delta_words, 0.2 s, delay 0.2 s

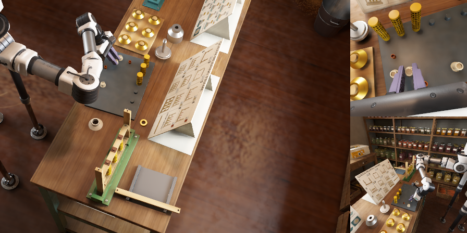R -79 1547 1114, 54 82 -19, -33 0 -94, 18. Base. Camera 2404, 10 87 48, 99 -12 0

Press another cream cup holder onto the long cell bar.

R right 21 up 34 near 86 tipaway 0 close 9 B500500500
